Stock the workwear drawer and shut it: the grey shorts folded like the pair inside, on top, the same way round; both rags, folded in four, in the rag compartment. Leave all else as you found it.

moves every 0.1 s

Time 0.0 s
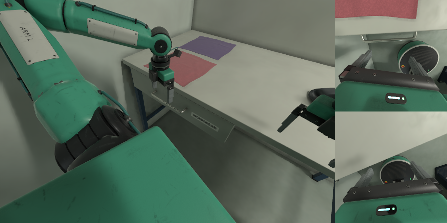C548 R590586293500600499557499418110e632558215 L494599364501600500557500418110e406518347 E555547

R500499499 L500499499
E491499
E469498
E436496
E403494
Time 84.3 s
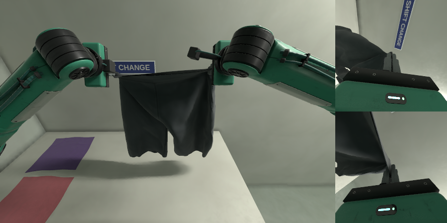C532 R537537370499541591500409541003e623547306 L451537369500541591500409541002e376568308 E500531

hold
hold
hold
hold
hold
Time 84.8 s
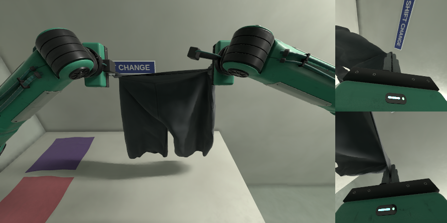C532 R537537370499541591500409541003e623547306 L451537369500541591500409541002e376568308 E500531

hold
hold
hold
hold
hold
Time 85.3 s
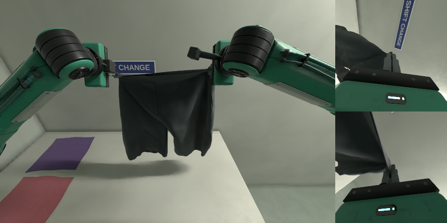C532 R537537370499541591500409541003e623547306 L451537369500541591500409541002e376568308 E500531

hold
hold
hold
hold
hold
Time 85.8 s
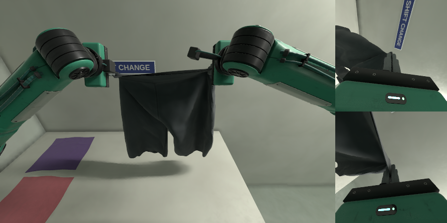C532 R537537370499541591500409541003e623547306 L451537369500541591500409541002e376568308 E500531

hold
hold
L500499498500503507500
L500499498500506514500
L499499498500507517500
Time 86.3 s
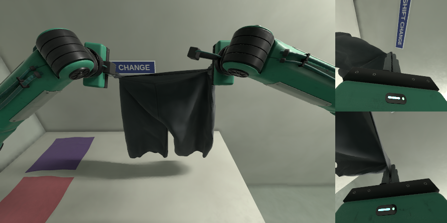C532 R537537370499541591500409541003e623547306 L451537369500541591514410540002e375566307 E500531

L499499499500508517500
L499498499500508518500
L499498498501508518500e495491495
L499499498501507518500
L499499498500507518500
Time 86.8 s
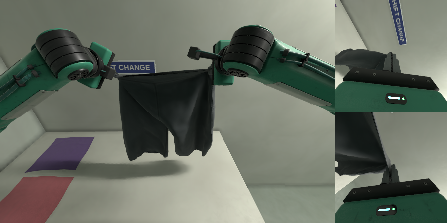C532 R537537370499541591500409541003e623547306 L451537369500540591548420536002e373562305 E500531

L499499499500508518500
L499498499500508517500
L499499498500507517500e496492496
L499499498500507518500
L500498498500508518500
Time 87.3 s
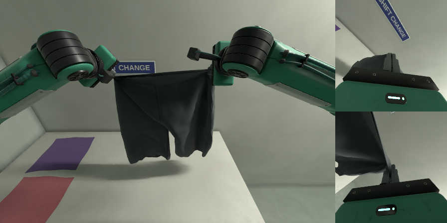C532 R537537370499541591500409541003e623547306 L451537369500541591575440527002e371558303 E500531

L499498499500508518500
L499499499500507518500
L499499499500507518500
L499499499500507518500e496493496
L499499498500508518500
